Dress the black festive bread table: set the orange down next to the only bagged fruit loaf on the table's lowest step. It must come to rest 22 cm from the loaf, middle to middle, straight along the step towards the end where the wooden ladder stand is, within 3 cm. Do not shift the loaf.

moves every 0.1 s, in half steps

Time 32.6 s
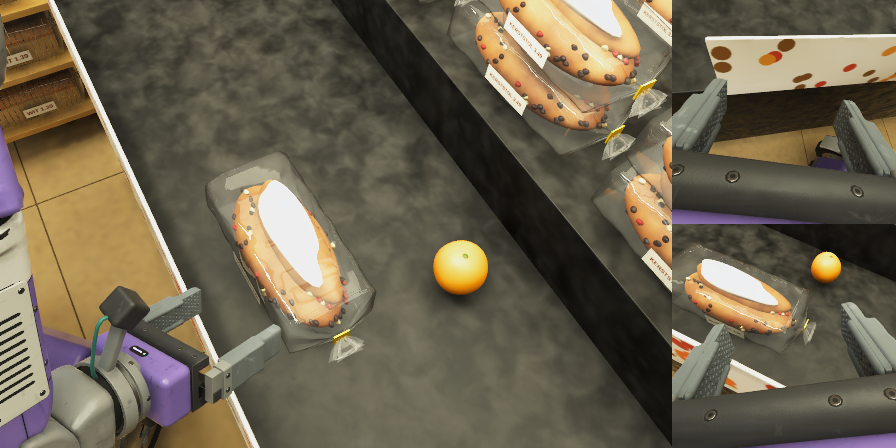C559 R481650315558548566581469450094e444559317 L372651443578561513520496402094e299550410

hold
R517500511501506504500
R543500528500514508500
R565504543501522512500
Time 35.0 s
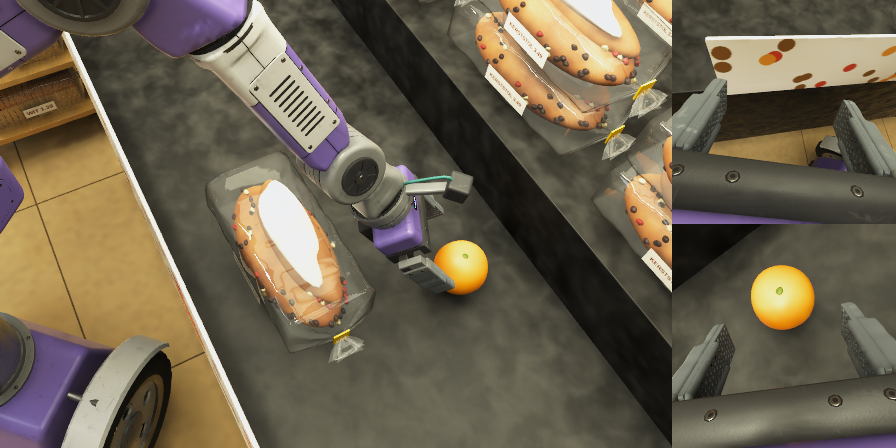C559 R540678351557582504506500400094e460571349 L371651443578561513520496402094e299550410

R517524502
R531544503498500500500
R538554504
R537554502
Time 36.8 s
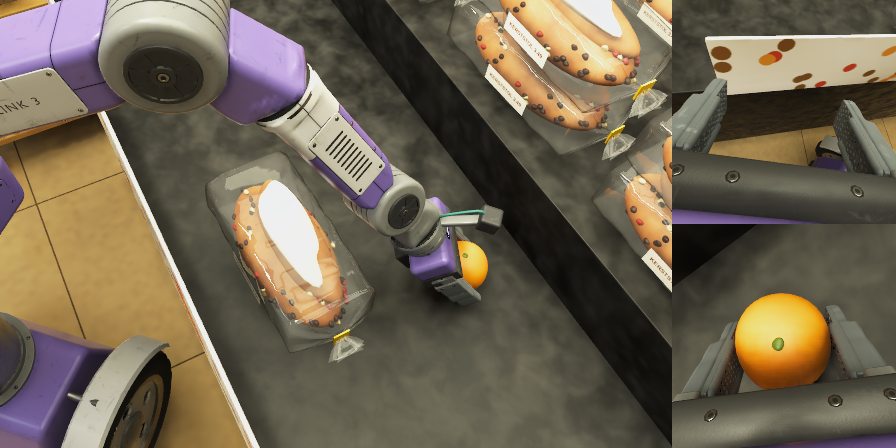C559 R552696352557582503506500400070e470590349 L371651443578561513520496402094e299550410

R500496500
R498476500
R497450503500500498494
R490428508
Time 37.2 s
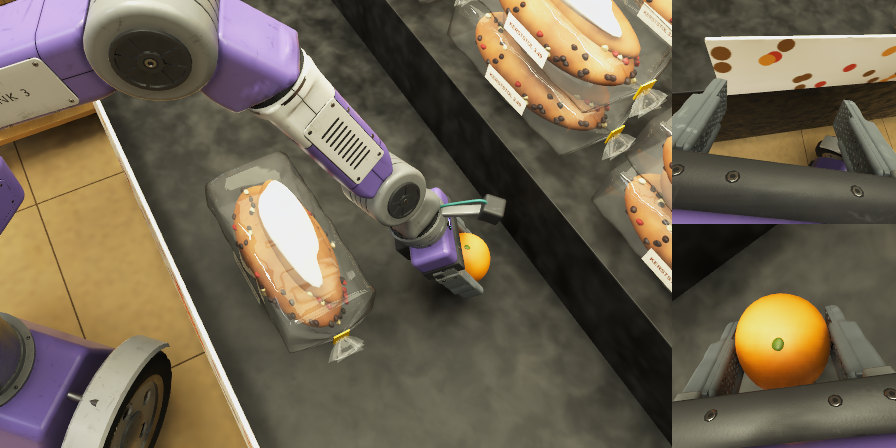C559 R552689352558582503506499400069e469586349 L372651443578561513520496402094e299550410

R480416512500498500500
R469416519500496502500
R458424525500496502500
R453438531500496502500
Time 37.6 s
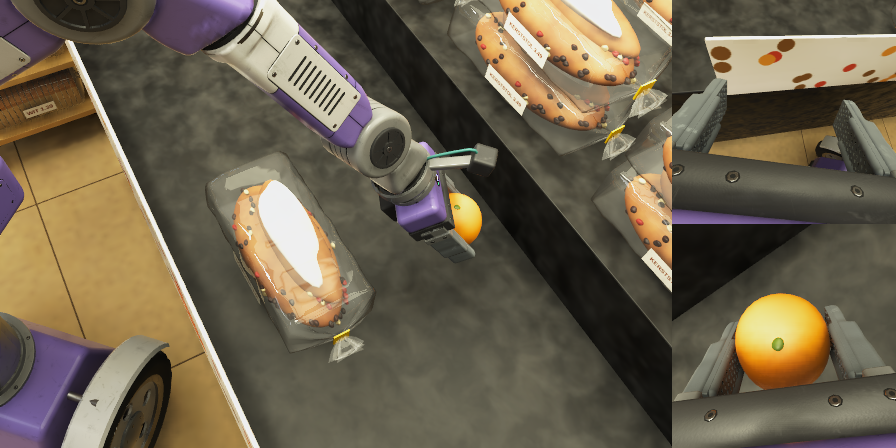C559 R544671357557582504508500400069e460571348 L372651443578561513520496402094e299550410

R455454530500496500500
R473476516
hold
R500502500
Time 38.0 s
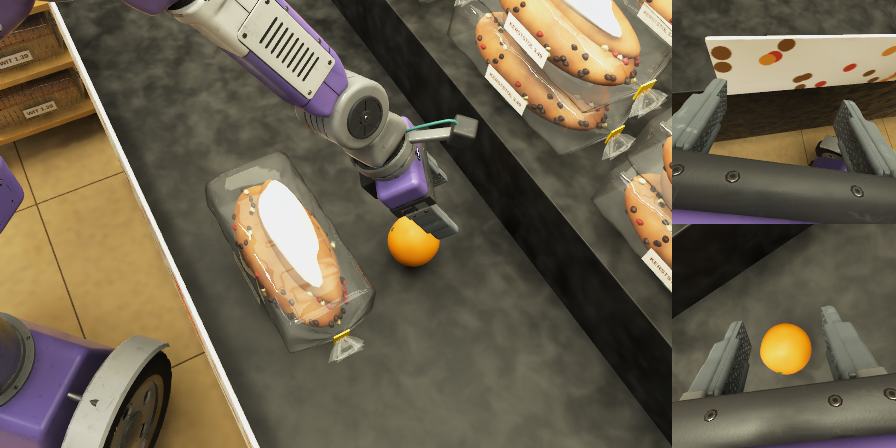C559 R539667360557582505510499400063e455564350 L371651443578561513520496402094e299550410

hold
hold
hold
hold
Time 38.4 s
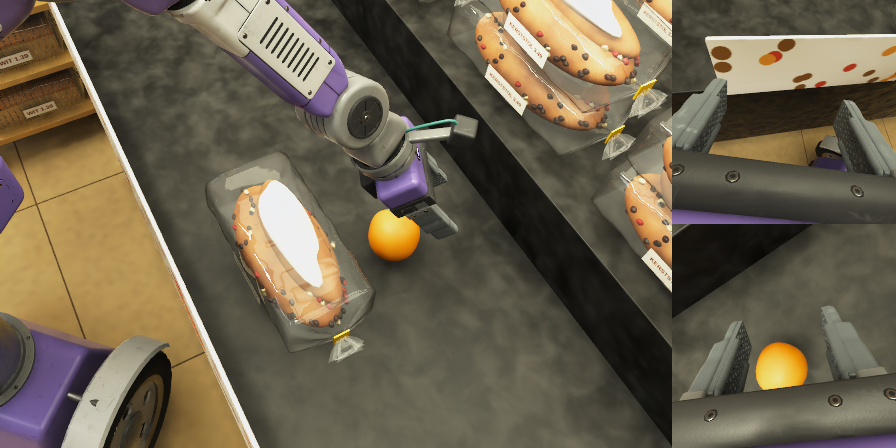C559 R539667360557582505509500400063e455564350 L371651443578561513520496402094e299550410

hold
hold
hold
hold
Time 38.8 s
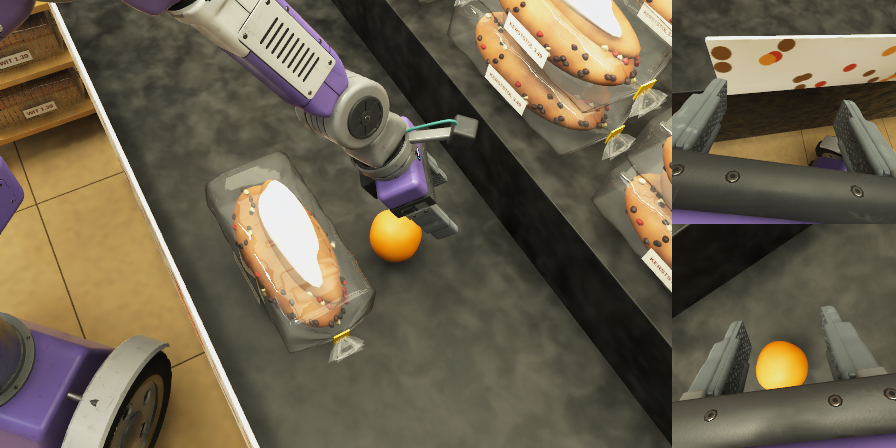C559 R539667360557582505509500400063e455564350 L371651443578561513520496402094e299550410

hold
hold
hold
R491508506500516502523
R484512512500532502500
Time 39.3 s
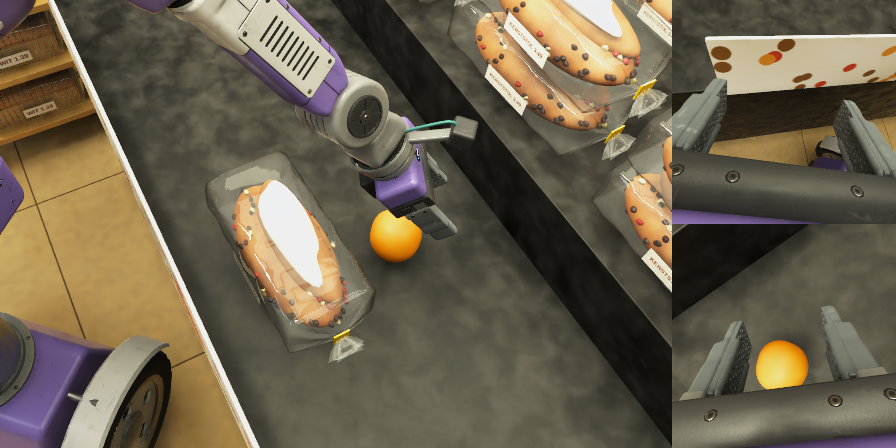C559 R539668360557582503505500400063e454564353 L371651443578561513520496402094e299550410

R481510516500536500500
R484508512500538500500e484510569
R485506507500538502500e489510552
R485506507500538502500e492512541
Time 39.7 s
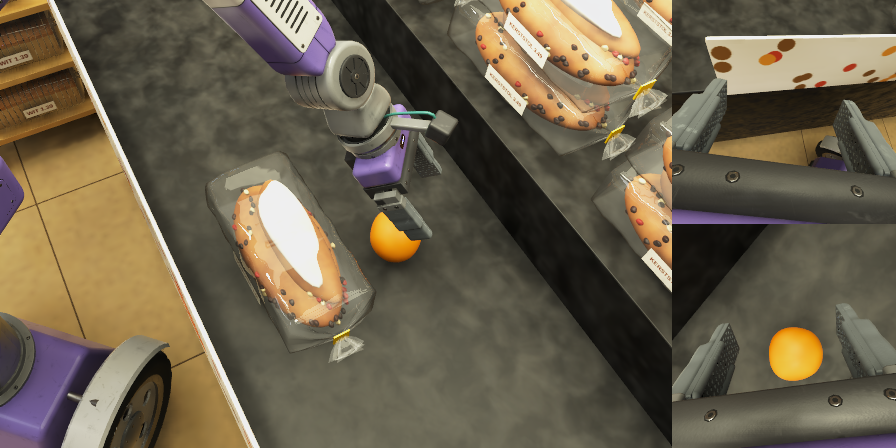C559 R535670363554583487477500403086e451566369 L371651443578561513520496402094e299550410

R484508512500538502500e495512532
R484508510500538502500
R484508510502538502500
R484510510500538502500e503514516
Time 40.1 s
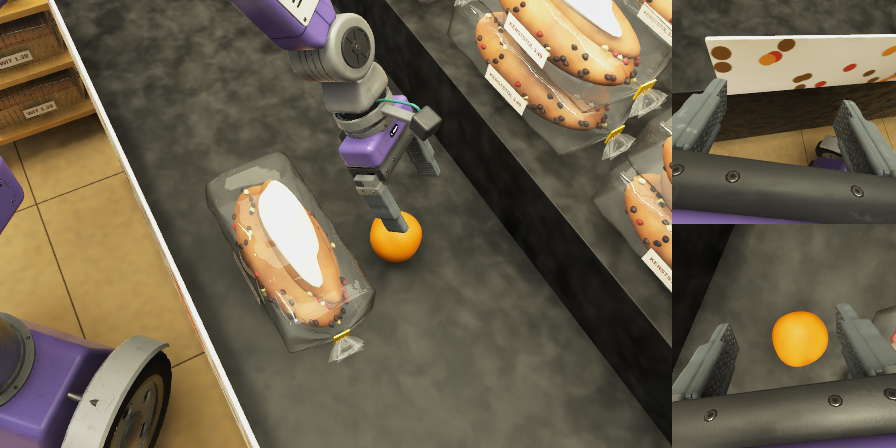C559 R531671365547584474450501413086e450569375 L371651443578561513520496402094e299550410

R484510512500536502500e509514504
R484510510500536502500e511516504
R483512508500538502500e513518503
R483516508502538502500e515522505
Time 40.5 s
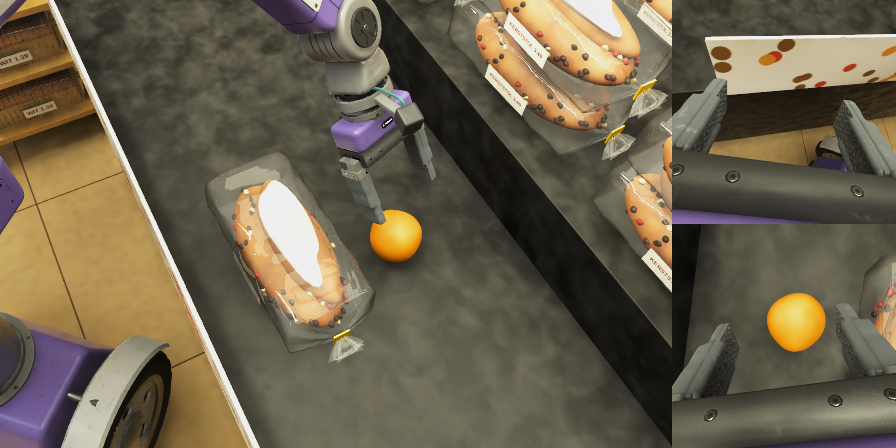C559 R528674367537585462428501431086e453573376 L371651443578561513520496402094e299550410

R487522505503536503500e519528502
R490526502501534504500e523532495
R493518497500522502500e517522494
Re505506497
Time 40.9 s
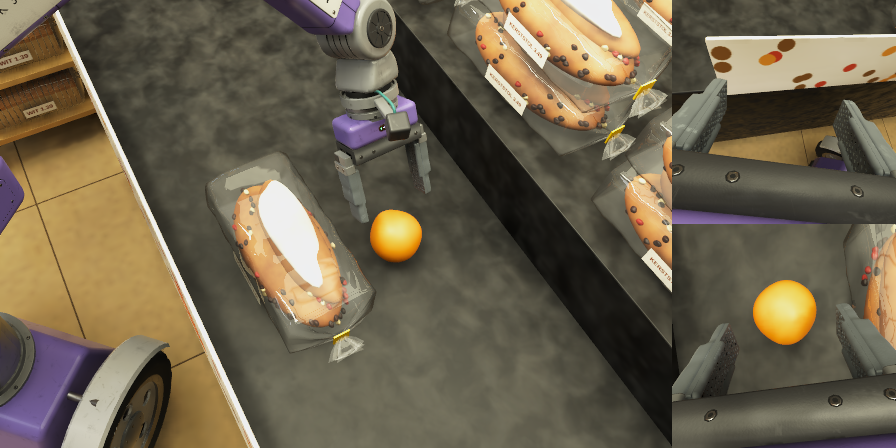C559 R525678368526586455413500450086e457578376 L372651443578561513520496402094e299550410

hold
hold
R509524492
R515548486
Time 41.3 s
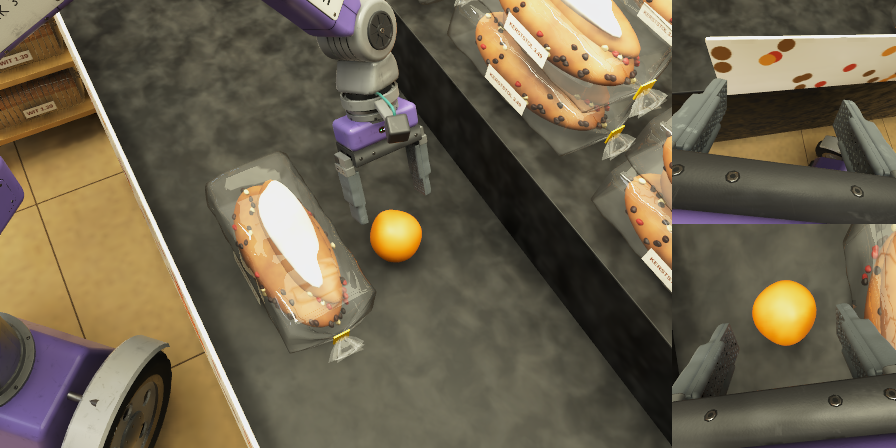C559 R526680367526586455413500450086e458580376 L371651443578561513520496402094e299550410

R515558483e525542495
R513554483e525538491
R509544484e519532494
R508534488e512526499
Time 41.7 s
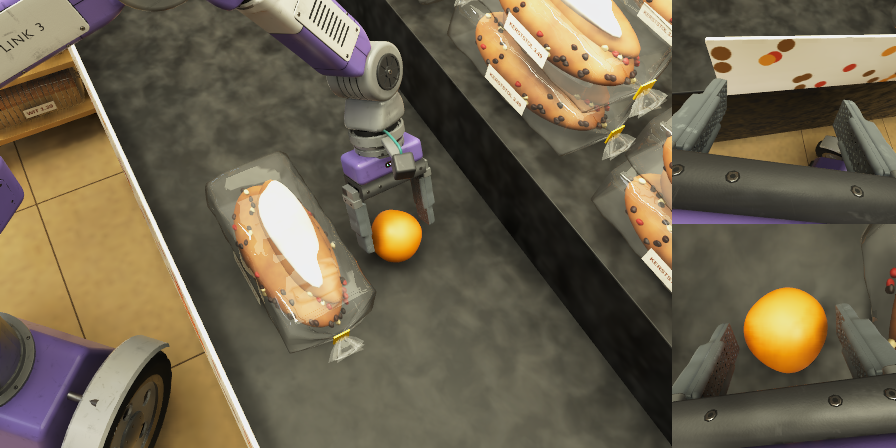C559 R528690364525586455413500450086e463588375 L372651443578561513520496402094e299550410

R506526490e509522502
R505520493e506516499
R503512497e503508497
Re502502498
